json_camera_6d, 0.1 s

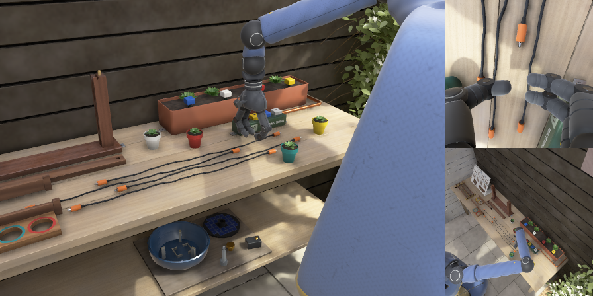R 109 -39 1463, 2 91 41, -61 -31 73, 22, tips 0 -23 158, 15 21 160, -15 21 160. Base. Camera 687, 2 -88 -47
{"arm": {"position": [0.109, -0.039, 1.463], "rotation": [-0.793, 0.267, -0.547, -0.608, -0.311, 0.730], "gripper": 0.022, "thumb": [0.000, -0.023, 0.158], "index": [0.015, 0.021, 0.160], "middle": [-0.015, 0.021, 0.160]}, "base": [0.000, 0.000, 0.000]}

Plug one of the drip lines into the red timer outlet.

{"arm": {"position": [0.104, -0.017, 1.469], "rotation": [-0.789, 0.270, -0.551, -0.613, -0.308, 0.727], "gripper": 0.022, "thumb": [0.000, -0.024, 0.158], "index": [0.015, 0.022, 0.160], "middle": [-0.015, 0.022, 0.160]}, "base": [0.000, 0.000, 0.000]}
